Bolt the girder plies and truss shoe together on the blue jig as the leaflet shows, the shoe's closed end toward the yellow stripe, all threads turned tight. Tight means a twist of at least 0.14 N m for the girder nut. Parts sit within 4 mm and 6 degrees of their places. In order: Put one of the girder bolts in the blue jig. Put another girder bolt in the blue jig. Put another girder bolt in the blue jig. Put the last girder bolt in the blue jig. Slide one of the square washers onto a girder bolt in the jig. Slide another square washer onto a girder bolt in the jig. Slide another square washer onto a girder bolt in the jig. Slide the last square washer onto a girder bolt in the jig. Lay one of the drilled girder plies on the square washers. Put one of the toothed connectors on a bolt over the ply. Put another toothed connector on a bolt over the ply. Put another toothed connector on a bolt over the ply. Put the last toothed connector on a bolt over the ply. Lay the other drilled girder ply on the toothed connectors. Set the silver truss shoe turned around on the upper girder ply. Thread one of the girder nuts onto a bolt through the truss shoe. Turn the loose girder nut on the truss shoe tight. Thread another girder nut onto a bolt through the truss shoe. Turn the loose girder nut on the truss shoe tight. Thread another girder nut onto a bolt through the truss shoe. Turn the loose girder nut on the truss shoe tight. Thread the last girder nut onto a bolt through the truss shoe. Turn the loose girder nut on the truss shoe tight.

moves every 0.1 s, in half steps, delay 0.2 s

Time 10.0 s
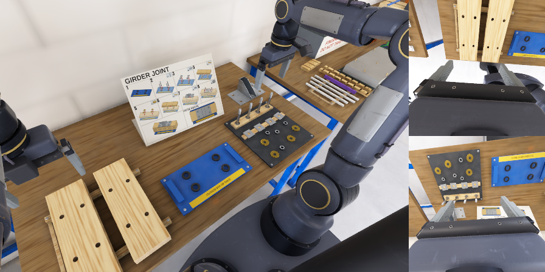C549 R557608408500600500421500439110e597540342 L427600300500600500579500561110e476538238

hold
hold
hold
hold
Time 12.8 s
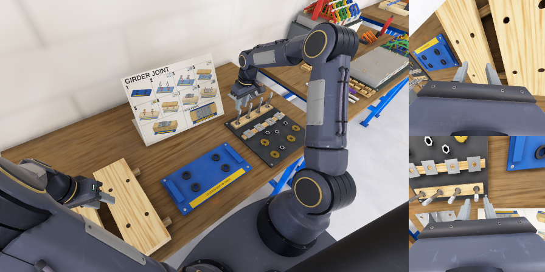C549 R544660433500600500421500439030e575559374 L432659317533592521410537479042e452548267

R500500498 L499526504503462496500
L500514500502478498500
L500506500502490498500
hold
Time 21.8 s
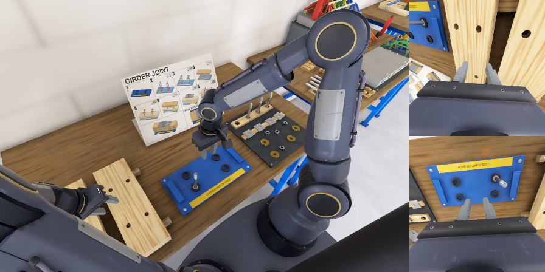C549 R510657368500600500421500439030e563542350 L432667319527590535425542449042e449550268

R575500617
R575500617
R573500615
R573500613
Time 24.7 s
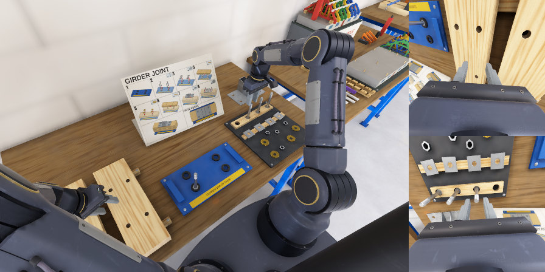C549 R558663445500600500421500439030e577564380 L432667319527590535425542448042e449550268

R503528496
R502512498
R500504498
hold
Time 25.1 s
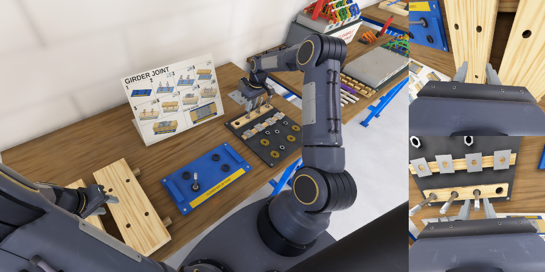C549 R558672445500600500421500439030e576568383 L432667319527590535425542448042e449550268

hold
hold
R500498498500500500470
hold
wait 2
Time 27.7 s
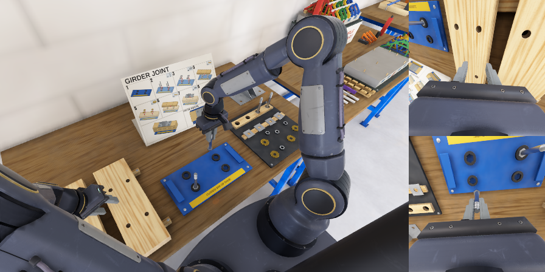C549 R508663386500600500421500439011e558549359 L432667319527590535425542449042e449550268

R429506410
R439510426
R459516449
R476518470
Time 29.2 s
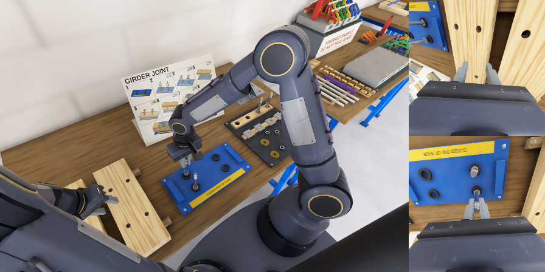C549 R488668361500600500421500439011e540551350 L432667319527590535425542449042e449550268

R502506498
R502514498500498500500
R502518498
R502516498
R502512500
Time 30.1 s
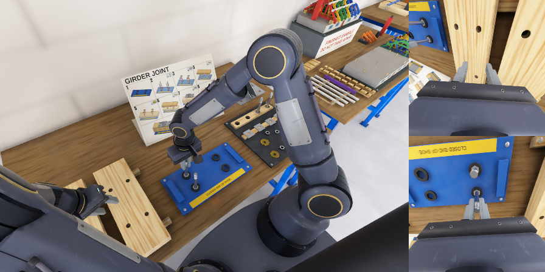C549 R488673361500600500422500438011e537553351 L432667319527590535425542449042e449550268

hold
hold
hold
hold
hold
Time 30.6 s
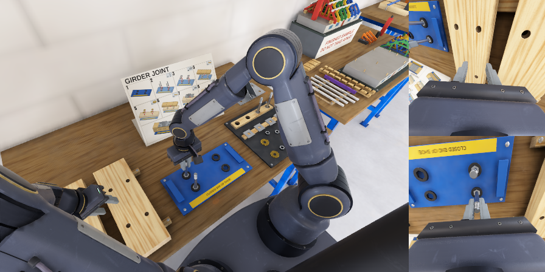C549 R488673361500600500422500438018e536553351 L432667319527590535425542449042e449550268

R502496500
R502482500
R504464501
R508432503
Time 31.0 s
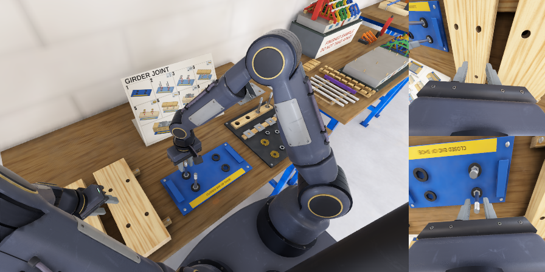C549 R488673361500600500422500438030e536553351 L432667319527590535425542449042e449550268

R516414515
R543430547
R574468581
R592492599
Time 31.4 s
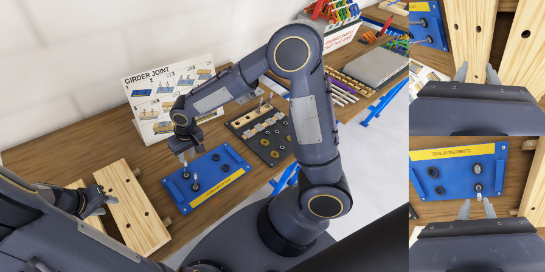C549 R490659363500600500422500438030e545548349 L432667319527590535425542449042e449550268

R595498602
R594500600
R594498600
R592498599
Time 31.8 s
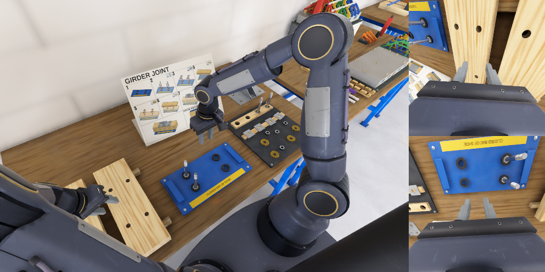C549 R508657384500600500422500438030e558546355 L432667319527590535425542449042e449550268

R593498602
R592500599
R590500597
R592500599
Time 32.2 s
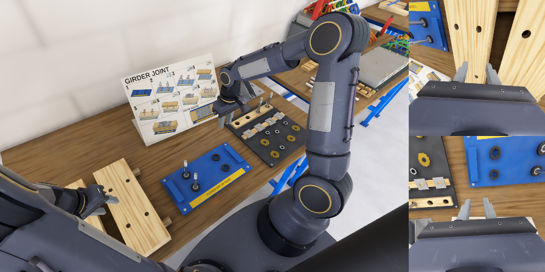C549 R527656405500600499422499438030e568548361 L432667319527590535425542449042e449550268

R590498597
R592498599502502500500
R592500599
R590502597
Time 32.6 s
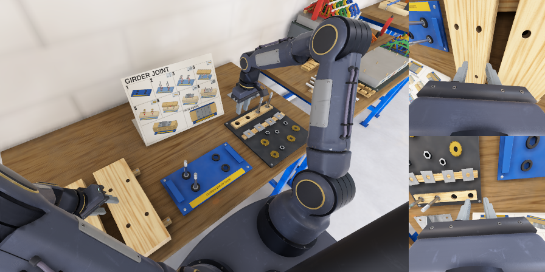C549 R546656426500600500422499438030e575552368 L432667319527590535425542449042e449550268

R587504593
R574506581
R562510566
R542512545
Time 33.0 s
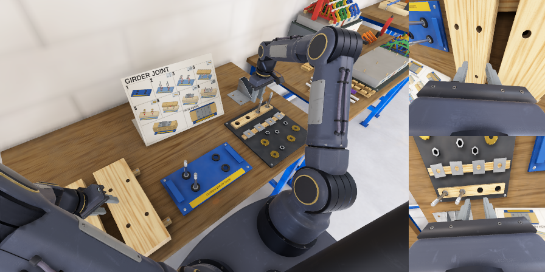C549 R564657446499600500421499438030e579561377 L432667319527590535425542448042e449550268

R523512524
R509506507
R504500501
R500498498
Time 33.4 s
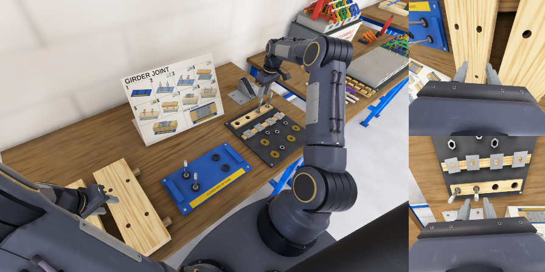C549 R572660455499600500421499438030e582570383 L432667319527590535425542448042e449550268

hold
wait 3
R499498496
hold
hold
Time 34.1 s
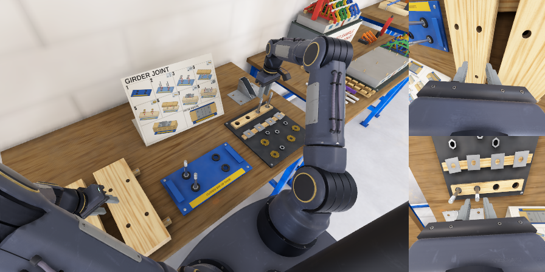C549 R572660455500600500421500438030e582570384 L432667319527590535425542448042e449550268

hold
R498512498
R498528500
R500546500
R500550498
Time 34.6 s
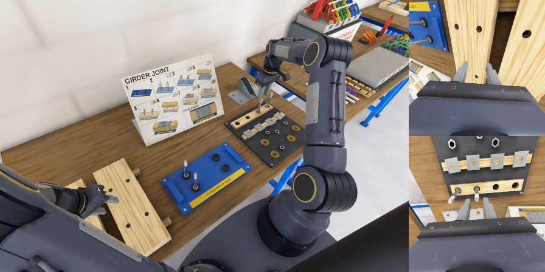C549 R571661455500600500421500438030e581570384 L432667319527590535425542449042e449550268

R501544496
R500528498
R502512498
R500504498
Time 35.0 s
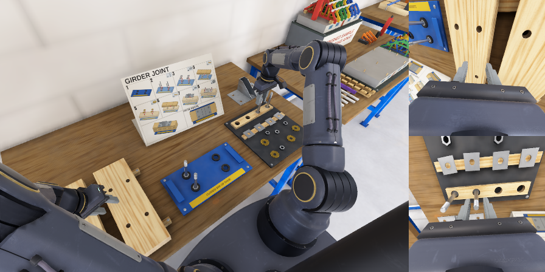C549 R571671455500600500421500438030e581574387 L432667319527590535425542448042e449550268

hold
hold
R500498498500500498470
hold
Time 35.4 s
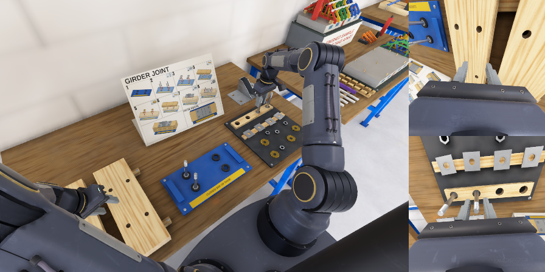C549 R571673455500600500421500438030e581575387 L432667319527590535425542448042e449550268

hold
hold
hold
hold
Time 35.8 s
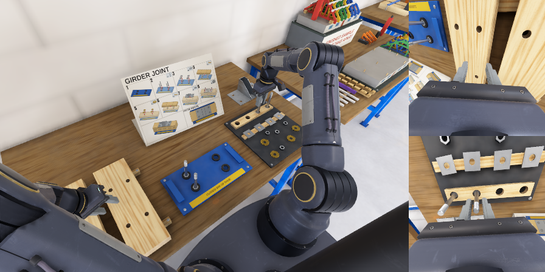C549 R571673455501600500421501438017e580575387 L432667319527590535425542448042e449550268

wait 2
R500490498
R500476498
R496458487
R485442469
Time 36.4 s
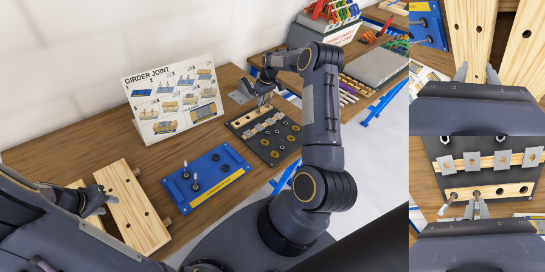C549 R571672455501600500421500439011e580575387 L432667319527590535425542448042e449550268

R469446440
R453470410
R444494390
R443502388
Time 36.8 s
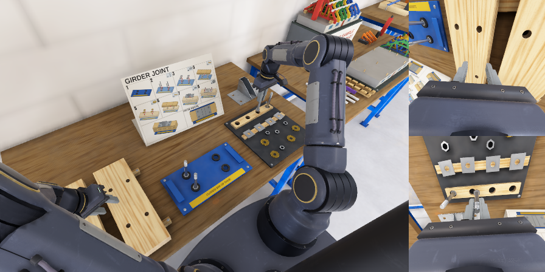C549 R568663449500600501421501439011e580566381 L432667319527590534425542448042e449550268

R439502383
R439502383
R441502385
R443502388
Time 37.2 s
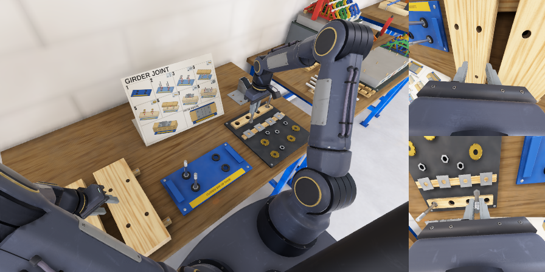C549 R556663426501600501421501439011e579554370 L432667319527590534425542448042e449550268

R441500387498500502500
R441500385
R441502385
R443504388
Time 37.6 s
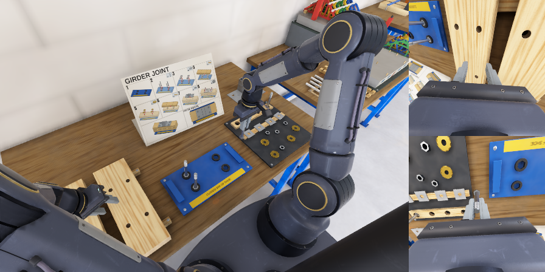C549 R543663403500600500421501439011e576547360 L432667319527590534425542448042e449550268

R449506401
R457512414
R471516441
R485518467
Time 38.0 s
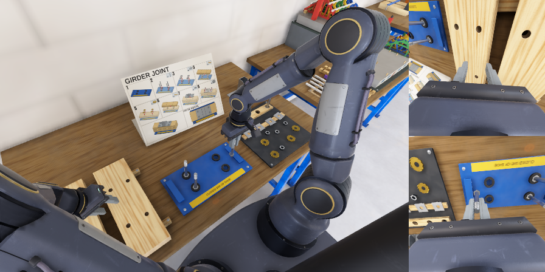C549 R531664380500600500421500439011e571543353 L432667319527590535425542449042e449550268

R494514485
R499506494
hold
hold
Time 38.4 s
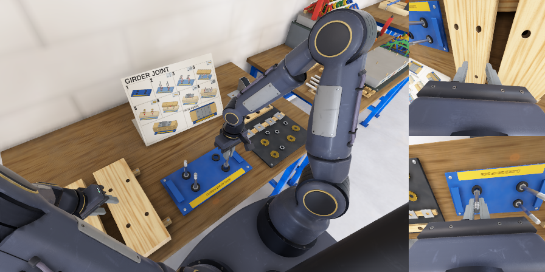C549 R527668371500600500421500439011e565543353 L432667319527590535425542449042e449550268

hold
hold
R504500501
hold
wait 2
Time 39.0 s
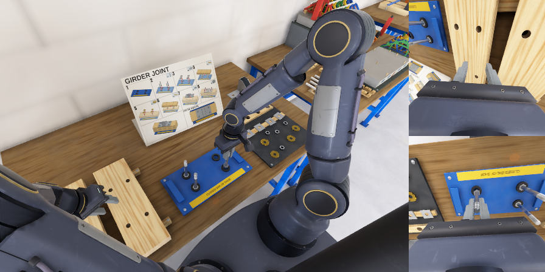C549 R527668371500600500421500439011e565544353 L432667319527590535425542449042e449550268

R502504498500498500500
R502512498502496500500
R502516498502496500500
R500514500
R502512500500498500500
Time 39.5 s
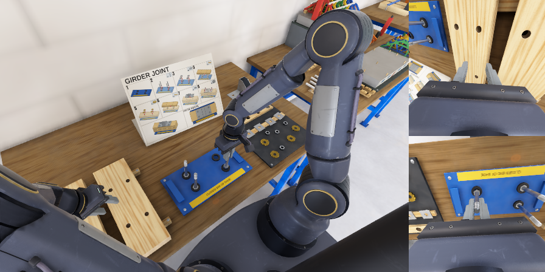C549 R527670371500600500422500437011e564544353 L432667319527590535425542449042e449550268

R502508500
R502504498
hold
hold
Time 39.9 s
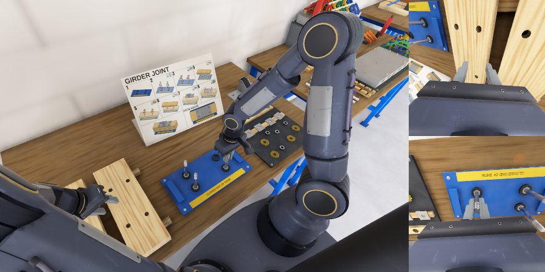C549 R527673372500600500423500436011e562545355 L432667319527590535425542449042e449550268

R500500498500500500519
hold
hold
hold
hold
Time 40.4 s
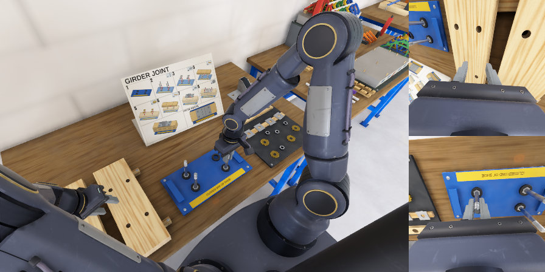C549 R527673371500600500423500436019e561545355 L432667319527590535425542449042e449550268

hold
R502496500
R502484500
R502466500
R506434503
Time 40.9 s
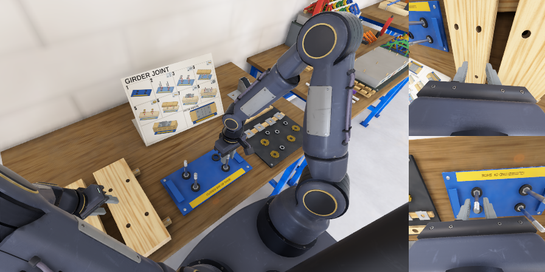C549 R527672372500600500423500436030e561545355 L432667319527590535425542449042e449550268

R512414514
R534432552
R557466590
R571490612498502500500
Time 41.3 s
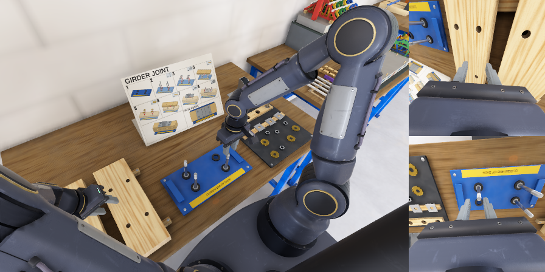C549 R529659374500600501423500436030e572541349 L432667319527590535425542449042e449550268

R573498615
R574500611
R575500613
R573498615502502498500
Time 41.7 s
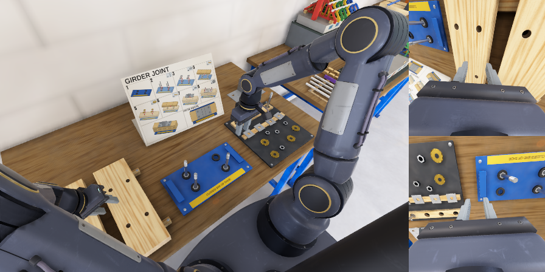C549 R543656397500600499423499437030e579543353 L432667319527590535425542449042e449550268

R569498612
R571498612
R573500613
R571500612500502500500
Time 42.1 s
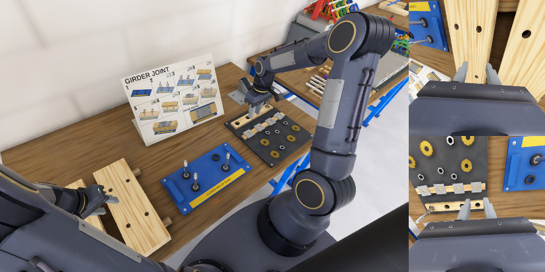C549 R558656421500600500422500437030e580548362 L432667319527590535425542449042e449550268

R571500612
R570502610
R568502608
R560506596
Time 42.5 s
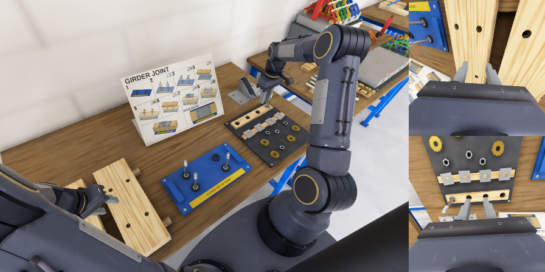C549 R572657445500600499421499438030e582559375 L432667319527590535425542448042e449550268

R549508576502502500500
R533512550
R518510525
R506506511
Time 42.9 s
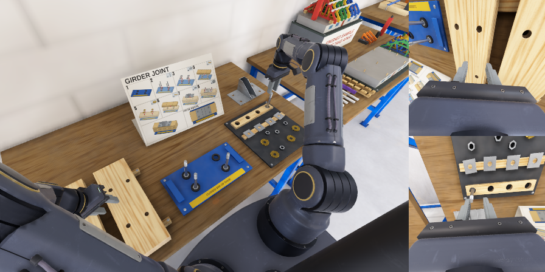C549 R584658463500600499421499439030e584576388 L432667319527590535425542448042e449550268

hold
R500498500
R500498498
hold
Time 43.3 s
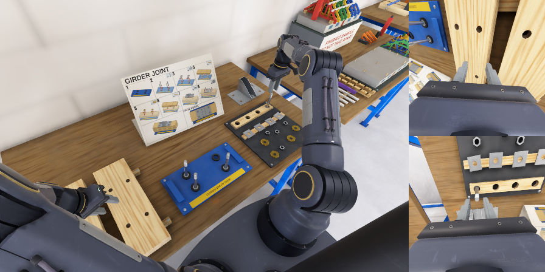C549 R586660466500600499421500439030e584582390 L432667319527590535425542448042e449550268

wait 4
R499496496
hold
hold
hold
R500512498
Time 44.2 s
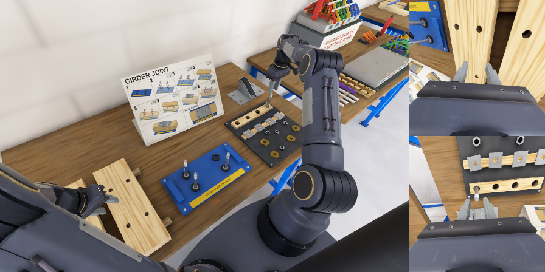C549 R585660466500600500421500439030e584581390 L432667319527590535425542448042e449550268

R500530498
R501546496
R500552498
R500544498
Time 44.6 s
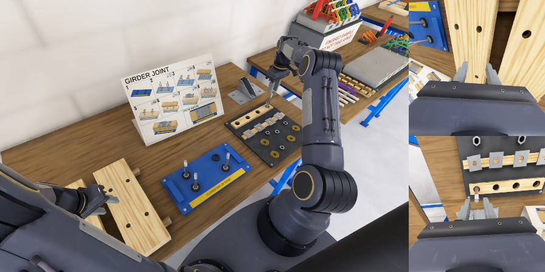C549 R585663466500600499421500439030e584582391 L432667319527590535425542448042e449550268

R500528498
R501514496
hold
hold
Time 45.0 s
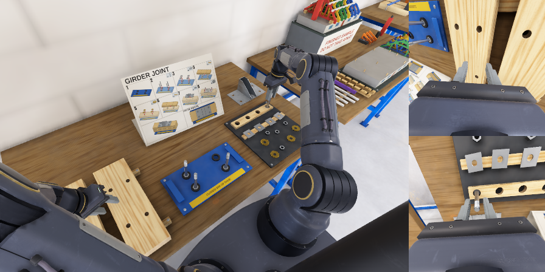C549 R585672466500600499421500439030e584586392 L432667319527590535425542448042e449550268

hold
R500498498502500500470
hold
hold
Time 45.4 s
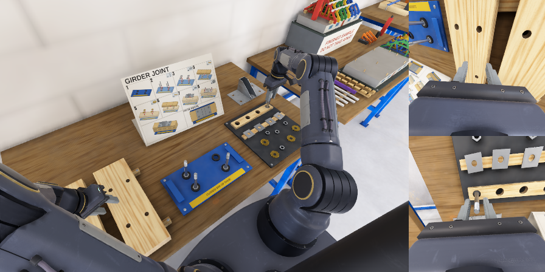C549 R585673466500600500421500439030e584586392 L432667319527590535425542448042e449550268

hold
hold
hold
R498490498
R498478498
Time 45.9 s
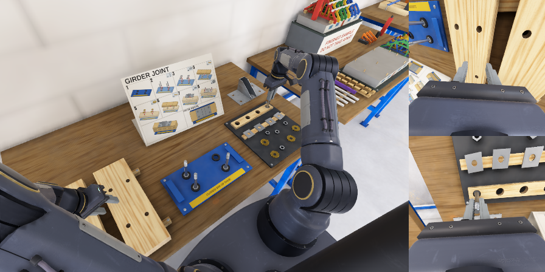C549 R585673466500600500421500439011e584586392 L432667319527590535425542448042e449550268

R494458489
R482442473
R461444449
R437470423
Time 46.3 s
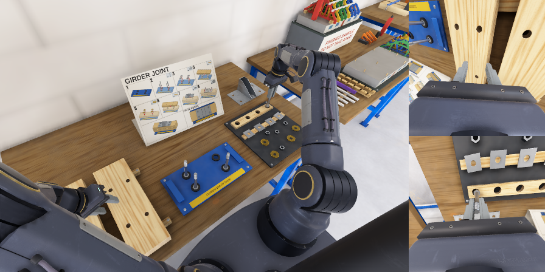C549 R584667465500600500421500439011e584583391 L432667319527590534425542448042e449550268

R424492405
R418500400498500500500
R420500402
R418502400
